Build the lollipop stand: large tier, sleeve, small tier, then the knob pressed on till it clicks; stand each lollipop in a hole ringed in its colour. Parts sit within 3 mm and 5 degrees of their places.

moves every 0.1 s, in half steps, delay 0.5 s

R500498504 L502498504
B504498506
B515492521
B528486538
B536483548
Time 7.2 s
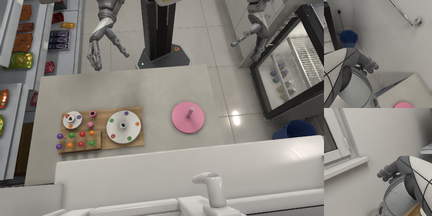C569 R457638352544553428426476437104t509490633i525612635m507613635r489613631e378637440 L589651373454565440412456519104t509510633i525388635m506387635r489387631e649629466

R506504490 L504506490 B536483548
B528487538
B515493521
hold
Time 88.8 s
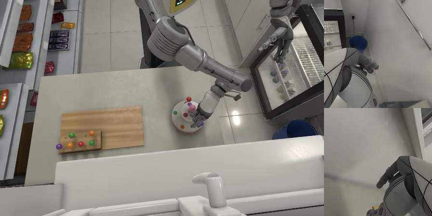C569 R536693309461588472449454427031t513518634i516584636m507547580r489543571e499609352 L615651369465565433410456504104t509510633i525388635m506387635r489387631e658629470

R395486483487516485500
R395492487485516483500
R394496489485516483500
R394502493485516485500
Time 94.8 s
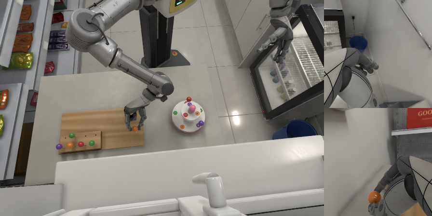C569 R478694303496569428405476482011t515530634i517567635m507548568r489547560e443612359 L615651369465566433410456504104t509510633i525388635m506387635r489387631e658629470

R598482535500490500500t501514496
R596482539500490500500t501514496e599478491
R596482539500488498500t501514496e606462499
R598478541502488498500t501514497e606460507
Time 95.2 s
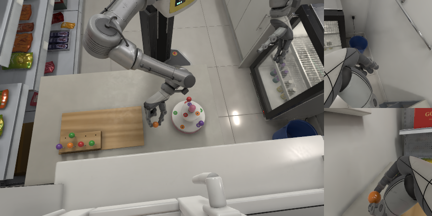C569 R501690308503570428406477474011t515530634i517567635m507548568r489547560e458611353 L615651369465566433410456504104t509510633i525388635m506387635r489387631e658629470

R596480541502488500500t502514497e602466511
R588482538500490500500t502514496e587478512
R578486534500492498500t502514496e583478518
R553500523502492498500e565486517
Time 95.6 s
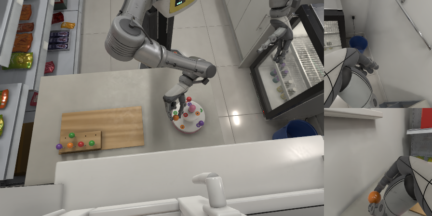C569 R523687315509569429409477466011t515530634i517567635m507548568r489547560e478607351 L615651369465566433410456504104t509510633i525388635m506387635r489387631e658629470

R529512513502494500500e536504506
R510512506500496500500
hold
R498498502
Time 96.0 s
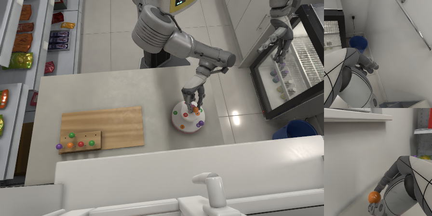C569 R543683323515570430411478460011t515530634i517567635m507548568r489547560e498600354 L615651369465566433410456504104t509510633i525388635m506387635r489387631e658629470

hold
hold
hold
R498500502
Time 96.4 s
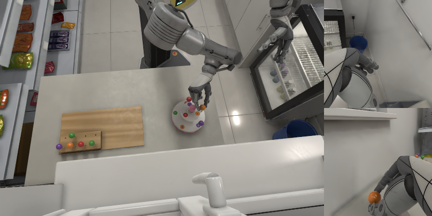C569 R547685325517570431412478457011t515530634i517567635m507548568r489547560e503601355 L615651369465566433410456504104t509510633i525388635m506387635r489387631e658629470

hold
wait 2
R494510502502500496500
R490520499504500494500
R492520500
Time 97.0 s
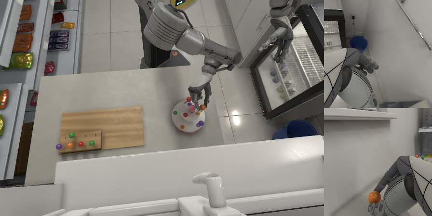C569 R547685325517570431413478457011t515530634i517567635m507548568r489547560e503601355 L615651369465566433410456504104t509510633i525388635m506387635r489387631e658629470

R496518502
R500518502
R500516502
R500512504
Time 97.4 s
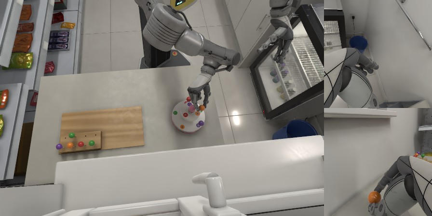C569 R546688325518571432412481456011t515530634i517567635m507548568r489547560e501602354 L615651369465566433410456504104t509510633i525388635m506387635r489387631e658629470

R500508504
R500504502
R498504502
hold
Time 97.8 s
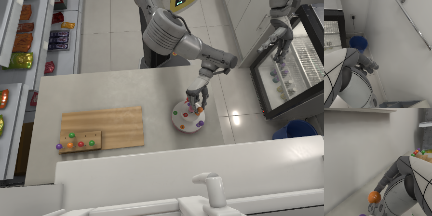C569 R546692324519571432412481456011t515530634i517567635m507548568r489547560e502605353 L615651369465566433410456504104t509510633i525388635m506387635r489387631e658629470

hold
hold
R500496502500498500500t501507498i501493498
R500498502500496500500t500501500i500499500
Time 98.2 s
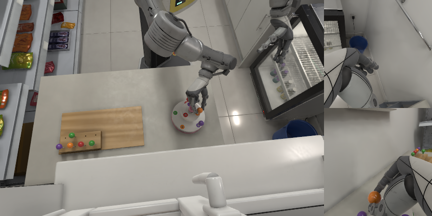C569 R546694325519571432412481456011t515530634i517567635m507548568r489547560e503606353 L615651369465566433410456504104t509510633i525388635m506387635r489387631e658629470

R498498502500496500500t500499500i500501500
hold
Ri500501500
Rt500499500i500501500
Rt499495500i500505500m500500501
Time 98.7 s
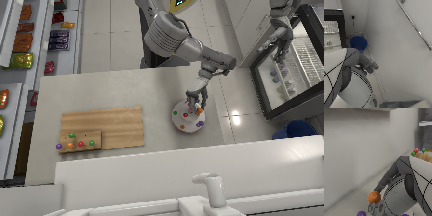C569 R546694325519571432412481455012t515529634i517567635m507548568r489547560e503606353 L615651369465566433410456504104t509510633i525388635m506387635r489387631e658629470

Rt499492500i500509500m500498504r500498505
Rt499495500m500499506r500497507
Rt500499500m500500507r500497507
R500494502i499502500m499500507r500499506
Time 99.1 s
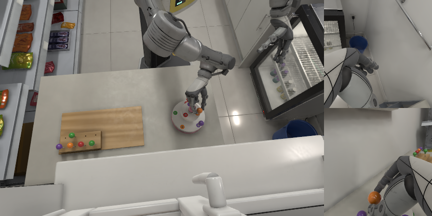C569 R546694325520571433413481454015t515528634i517569636m507548568r489547560e502606353 L615651369465566433410456504104t509510633i525388635m506387635r489387631e658629470

R500478502t499498500i499504500m499500506
R494462502t499496500i499505500
R476452499500498500500i500504500r500500501
R452452494500496502500
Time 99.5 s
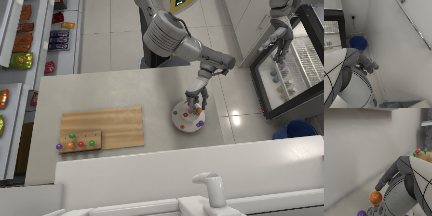C569 R546694325520571433413481454025t514521634i517577636m507547573r489544566e502606353 L615651369465566433410456504104t509510633i525388635m506387635r489387631e658629470

R425468488
R405488485500498502500
R397498483500496502500e408488505
R397500483500496502500
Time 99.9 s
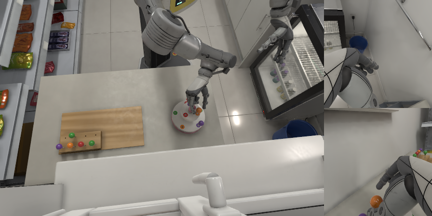C569 R545689324521571433413482454029t513519634i516582636m506547580r489543571e497601354 L615651369465566433410456504104t509510633i525388635m506387635r489387631e658629470

R399498485502498502500
R397498485502498504500
R397500485e372522530
R399502487500498502500e360544539
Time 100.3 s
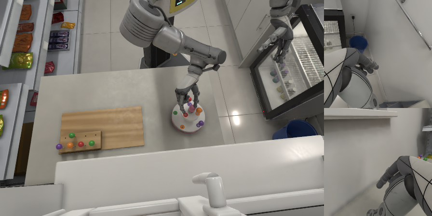C569 R528684321522572434415480451031t513518634i516583636m506547580r489543571e477596355 L615651369465565433410456504104t509510633i525388635m506387635r489387631e658629470

R397502485500498502500e363548551
R397502485500498502500e375540564
R399506485500496502500e388536572
R399508485498496502500
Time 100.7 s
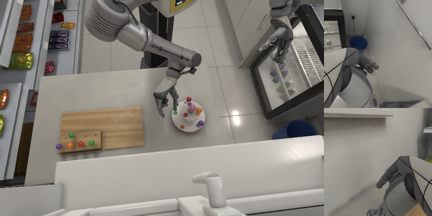C569 R505684317522573435417480448031t513518634i516583636m506547580r489543571e451597361 L615651369465566433410456504104t509510633i525388635m506387635r489387631e658629470

R399508485498496502500
R399510485500498502500
R399514485500498502500
R401516485500498502500
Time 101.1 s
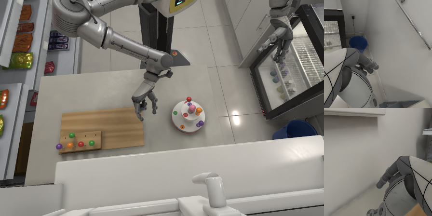C569 R483685314522574436418479447031t513518634i516583636m506547580r489543571e421607375 L614651369465566433410456504104t509510633i525388635m506387635r489387631e658629470

R401518487500496502500
R401518487500496502500
R401520485500498502500e478504543
R401522485500498502500e487504529
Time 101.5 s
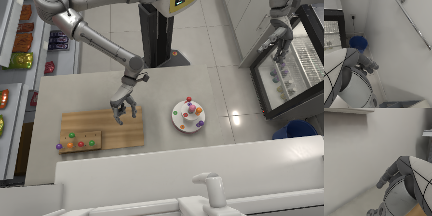C569 R460688309523574437420477445031t513518634i516583636m506547580r489543571e404612394 L615651369465566433410456504104t509510633i525388635m506387635r489387631e658629470

R401522485500498502500e482520533
R403522485500496502500e476544543
R403524485500496502500e480548535
R403524487500498502500e487540523
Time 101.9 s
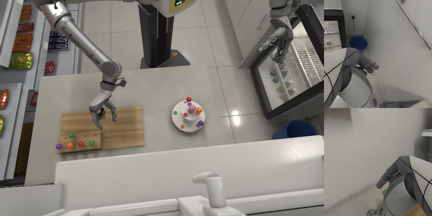C569 R438693306523575438422476442031t513518634i516583636m506547580r489543571e397614406 L615651369465566433410456504104t509510633i525388635m506387635r489387631e658629470

R411522485500498502500e494530510
R421520488500498502500e498522498
R446522493500498502500e498530498
R472522497e498536502
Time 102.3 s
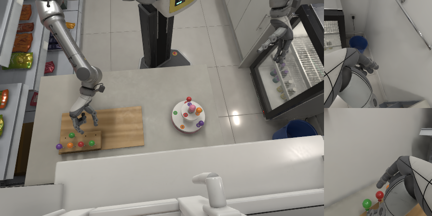C569 R416699302524575439424475440031t513518634i516583636m506547580r489543571e393621415 L615651369465566433410456504104t509510633i525388635m506387635r489387631e658629470

R492514500e500522496
R500502502e500510494
Re500506496
hold
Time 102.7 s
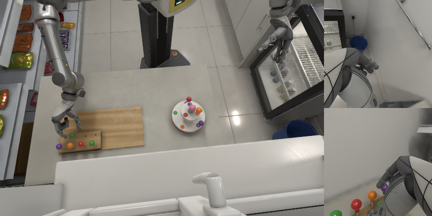C569 R397704299524576440426474438031t513518634i516583636m506547580r489543571e391627417 L615651369465566433410456504104t509510633i525388635m506387635r489387631e658629470

R500498502t501503500i500498500
R502512502t501506500i500495500e500520498
R502526502i500494500e500544504
R502528502t501504500i500494500e500554508
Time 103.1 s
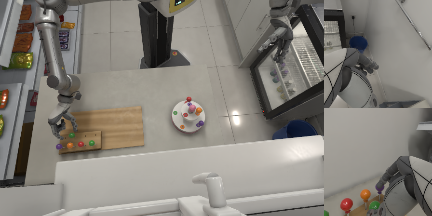C569 R395707298524576440426474438031t513518634i516583636m506547580r489543571e391630418 L615651369465566433410456504104t509510633i525388635m506387635r489387631e658629470

R502522504t501503500i500494500e499550514
R502510504t501503500i500494500e499532510
Rt501503500i500494499
Rt501503500i500494499
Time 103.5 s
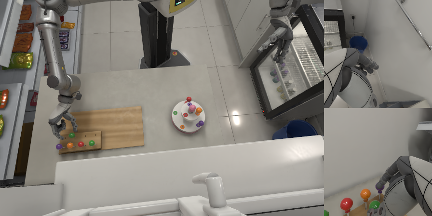C569 R395710298524576440426474438025t514522634i516580636m506547580r489543571e391635419 L615651369465566433410456504104t509510633i525388635m506387635r489387631e658629470

Rt501503500i500495500
Rt501503500
Rt500504500i499501500
Rt500502500i500497499
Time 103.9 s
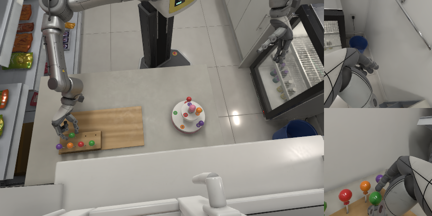C569 R396714298524576440426474438018t515526634i517573636m506547580r489543571e391642421 L614651369465566433410456504104t509510633i525388635m506387635r489387631e658630470

R500496504t500507498i501491497m500500498r500500498
R500478504t500511497i502485496m500500496r500500497
R502458502t501513496i502486496r500500497
R512446505t501514496m500500497r500500497
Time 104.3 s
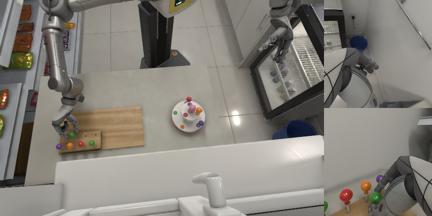C569 R396714298524576440426474438013t515529634i517569636m506547580r489543571e391642421 L615651369465566433410456504104t509510633i525388635m506387635r489387631e658630470

R530444510500498500500t501514496m500500497r500500497
R559458519500496500500t501514497m500500497r500500497
R585472524500494498500t501513497i502487496m500500497r500501497
R597478527t501513497m500500497r500501497e500488494
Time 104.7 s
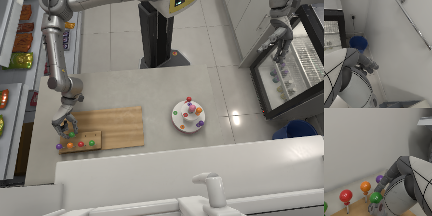C569 R396711298524576440426474438011t515530634i517567635m506547577r489543569e390638421 L615651369465566433410456504104t509510633i525388635m506387635r489387631e658630470

R601478529500496498500t501514496m500500497r500501497e505464476
R603480529500494498500t501514496m500500497e512446461
R601482529502494498500t501514496m500500497r500501498e516444453
R601484527502494498500t501513497m500501498e516468455
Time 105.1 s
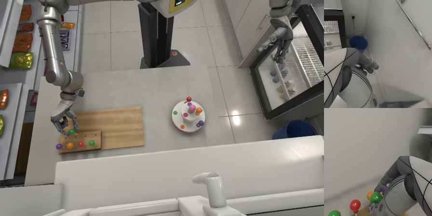C569 R405701301525576440427474437011t515530634i517567635m507547574r489543565e389634424 L615651369465566433410456504104t509510633i525388635m506387635r489387631e658630470

R601484527t501513497m500501498r500502499e519474451
R601486529500496498500t501513497e523472443
R601488529502494498500t501514496e531466434
R603492529502494500500t501514496e544454416
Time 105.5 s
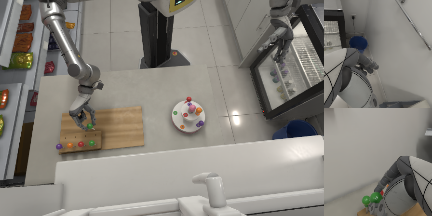C569 R427697307528576441429475434011t515530634i517567635m507547570r489545562e391624418 L615651369465566433410456504104t509510633i525388635m506387635r489387631e658629470

R603496529500494500500t501513496e559454403
R603500527500494498500t501513497e567464401
R603502529502494498500t501513497
R601504529502496498500t501513497
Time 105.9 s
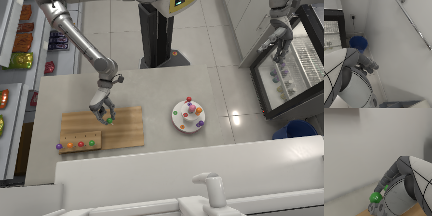C569 R449694312531576443431477432012t515530634i517567635m507548567r489547560e396618407 L615651369465566433410456504104t509510633i525388635m506387635r489387631e658629470

R601506529500496498500t501514497
R603510529500496498500t501514496
R603512529502494500500t500513496
R601510527502494500500t500513496e620500422
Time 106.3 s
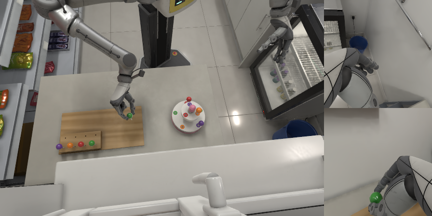C569 R472694318534576445433478429012t515530634i517567635m507548567r489547560e409611387 L615651369465566433410456504104t509510633i525388635m506387635r489387631e658629470

R599510529t500513497e624504430
R593510529500496498500t500513497e617506444
R581512524500494498500t500513497e606506459
R555516517t500514496
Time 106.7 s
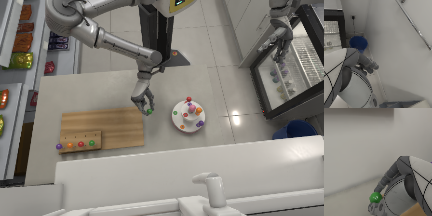C569 R494696324536576446435479427011t515530634i517567635m507548567r489547560e431609366 L615651369465566433410456504104t509510633i525388635m506387635r489387631e658629470

R528520509502498500500t500514496
R510514506t500514496
R502504504t500513497
Rt500513497
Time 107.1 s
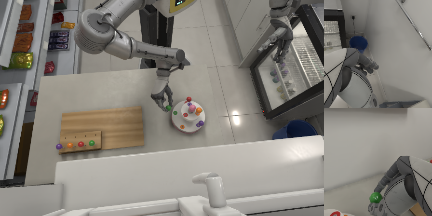C569 R515699330539576448438480424012t515530634i517567635m507548567r489547560e456610354 L615651369465566433410456504104t509510633i525388635m506387635r489387631e658629470

Rt500513497
R500500502t500514496
R500508500t500514496
R500516498502500500500t500514496
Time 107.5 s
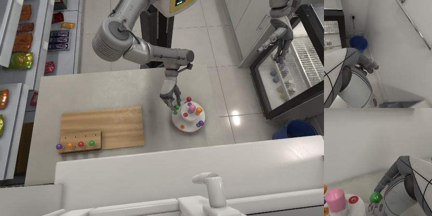C569 R521703331539577449439481423011t515530634i517567635m507548567r489547560e462612352 L615651369465566433410456504104t509510633i525388635m506387635r489387631e658629470

R500518498t500513497
R500516502t500513497
R500516504t500513496
R500514504t500514496
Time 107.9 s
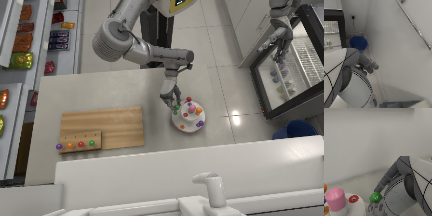C569 R521703331539577449439481423011t515530634i517567635m507548567r489547560e463613352 L615651369465566433410456504104t509510633i525388635m506387635r489387631e658629470

R500512502t500514496
R500510502t500513497
R500506504t500513497
R500502504t500513497
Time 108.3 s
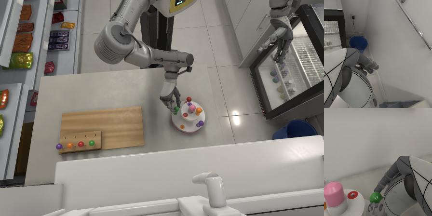C569 R521708331540577450439482423012t515530634i517567635m507548567r489547560e464616351 L615651369465566433410456504104t509510633i525388635m506387635r489387631e658629470

Rt500514496
Rt500514496
R500498502t500514496
Rt500513496
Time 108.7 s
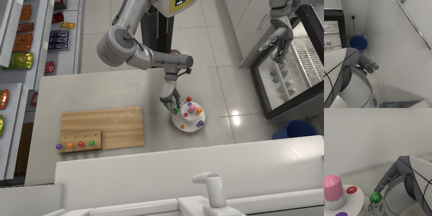C569 R521711330539577450439481423012t515530634i517567635m507548567r489547560e465618350 L615651369465566433410456504104t509510633i525388635m506387635r489387631e658629470

Rt500510497i502490497
R500498504500496500500t500503499i500497499
R500498502500494500500t500500501i500501500
Rt500499500
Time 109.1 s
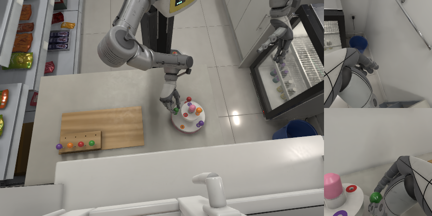C569 R521711331539577450439481423011t515530634i517567635m507548567r489547560e465618350 L615651369465566433410456504104t509510633i525388635m506387635r489387631e658629470

Ri500501500
Rt500499500
Rt500498500i500503500
Rt499494500i500507500m500499503r500499503
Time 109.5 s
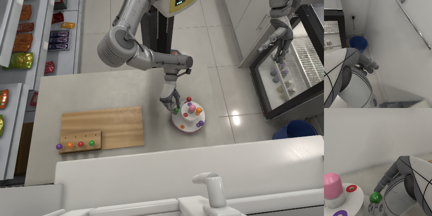C569 R521711331540577451440482422013t515530634i517568635m507548567r489547560e464618350 L615651369465566433410456504104t509510633i525388635m506387635r489387631e658629470

Rt499494500i500508500m500499506r500499506
Rt499497500i499506500m500500508r500499506
Rm500500507r500499505
R500494504i500502500m500500506r500498504
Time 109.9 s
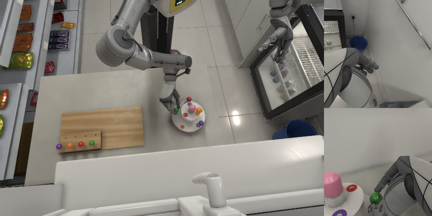C569 R521711330541577451441482422015t515528634i517570635m507548567r489547560e464618350 L615651369465566433410456504104t509510633i525388635m506387635r489387631e658629470

R500478504t499496500i500504500m500500502r500498504
R494462502t499495500i500505500m500500502
R468458492500502498500m500500502
R437460481
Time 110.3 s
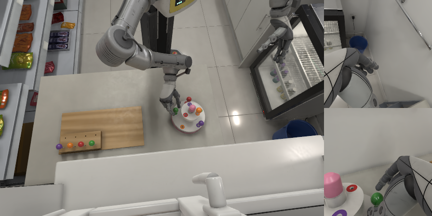C569 R521711330541577451441482422024t514522634i516578635m507548575r489545567e464618350 L615651369465566433410456504104t509510633i525388635m506387635r489387631e658629470

R413466474500504496500e389470550
R405472471500504496500e381480562
R403474471500504496500e376490574
R403474471502504496500e375502588
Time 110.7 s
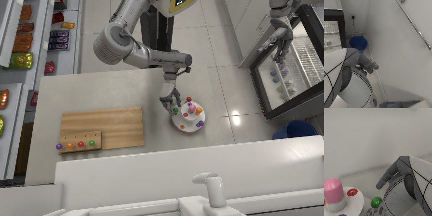C569 R520706330541577451441482422030t513519634i516583635m507547579r489543571e457613353 L615651369465566433410456504104t509510633i525388635m506387635r489387631e658629470

R403472471502504496500e385510596
R401472471500504496500e399512599
R401476469500502496500e419512594
R401480471500502496500e436510587
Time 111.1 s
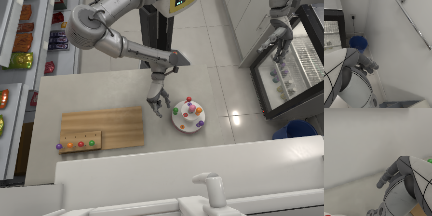C569 R501700324541576451438484423032t513518634i516584635m507547580r489543571e430609367 L614651369465566433410456504104t509510633i525388635m506387635r489387631e658629470

R401484471500504496500e450510578
R401486469500504494500e463508566
R399492469500504496500e473504553
R399496469500504496500e480498543
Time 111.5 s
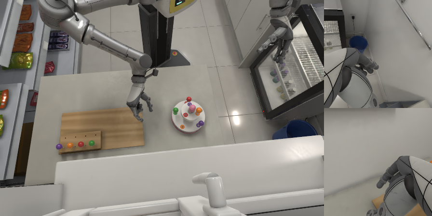C569 R480694317543576451436487425032t513518634i516584635m507547580r489543571e407611389 L615651369465566433410456504104t509510633i525388635m506387635r489387631e658629470

R401500471500504496500e488498529
R401502471500504496500e493500520
R399508469500504496500e498498508
R401512469500504496500
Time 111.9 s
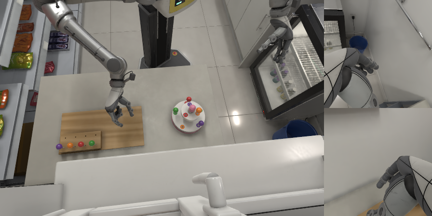C569 R458692309544575450433490426032t513518634i516584635m507547580r489543571e398612406 L615651369465566433410456504104t509510633i525388635m506387635r489387631e658629470

R401514471500506496500
R403518471500506496500
R403520471500504496500
R403520471500504498500
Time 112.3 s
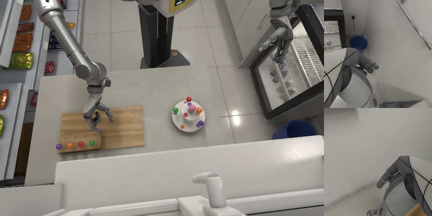C569 R436693302545574450431493428032t513518634i516584635m507547580r489543571e396612411 L615651369465566433410456504104t509510633i525388635m506387635r489387631e658629470

R401522471500504498500
R405522473502506496500
R417520476502506496500e533514436
R427516478
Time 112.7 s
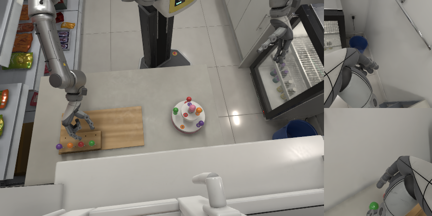C569 R414697295546572449429496430032t513518634i516584635m507547580r489543571e398610406 L615651369465566433410456504104t509510633i525388635m506387635r489387631e658629470

R445512481498504500500
R469516488
R486516497
hold
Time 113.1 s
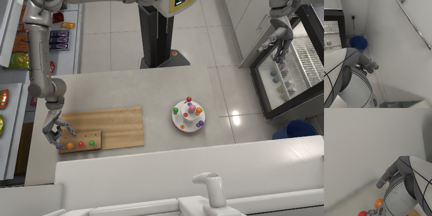C569 R393703289548572449427499431032t513518634i516584635m507547580r489543571e404613394 L615651369465566433410456504104t509510633i525388635m506387635r489387631e658629470

R498498506
hold
Rt500502500
R504508502t501505500i500496500
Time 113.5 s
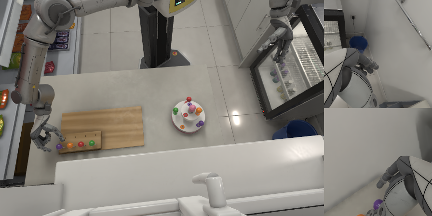C569 R383707285547571448426499432032t513518634i516584635m507547580r489543571e412616381 L615651369465566433410456504104t509510633i525388635m506387635r489387631e658629470

R504524502500500498500t501506500i500495500e511524481
R504530504i500495500
R500526506t501504500i500495500
R502514504i500495500
